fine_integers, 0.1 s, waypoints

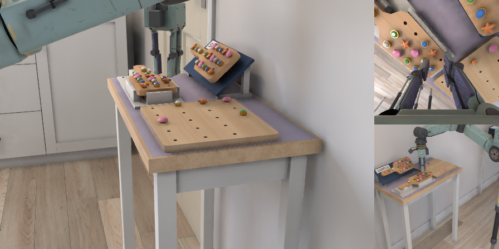R 609 340 71, 0 0 -100, 77 -64 0, 30. Camera 412 -730 317, 21 92 -34, 97 -23 0
60937,34045,7052,28447,13261,44,2995

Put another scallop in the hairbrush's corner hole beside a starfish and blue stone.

59291,26819,6939,28350,13482,24,2997
